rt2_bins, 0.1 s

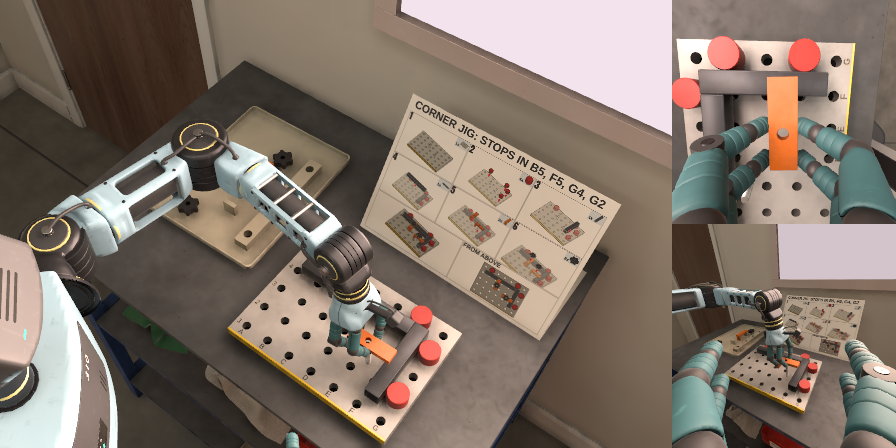R 440 -130 320, 31 94 -15, 95 -32 -2, 112, tips 19 -66 131, 19 66 131, -19 66 131, -19 -66 131. L 518 135 105, 13 -15 -98, -71 -70 1, 20, tips 18 17 130, 19 -19 130, -19 -18 131, -19 18 130. Base. Camera 382 -401 1192, 10 58 -81, 99 -16 0

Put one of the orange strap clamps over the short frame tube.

0 128 128 128 128 128 128 0 128 128 128 128 128 128 128 128 128 128 128 128 128 128 128 128 128 128 244 128 128 128 128 128 128 128 128 128 128 128 128 128 128 128
